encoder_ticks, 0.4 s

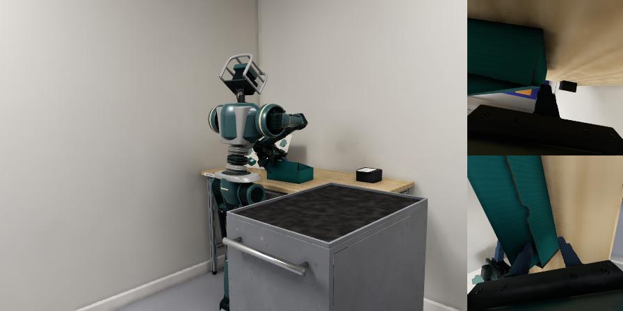R joints 87 -12 -123 109 -137 84 40, 346 85 83, 63 5 -78, -77 -7 -63, 50. L joints 54 30 -61 49 -54 74 -97, 555 128 90, -5 -88 -46, 100 -5 0, 0. Torso joints 496. Base. Camera -1395 -1621 533, 63 76 -14, 76 -64 -3
3042,1913,650,3286,485,3004,2508,50,2664,2389,1349,2606,1434,2884,941,0,496,0,0,2048

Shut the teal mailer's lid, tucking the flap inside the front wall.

3043,1914,650,3286,484,3003,2508,50,2638,2531,1337,2913,1389,2721,1154,0,496,0,0,2048
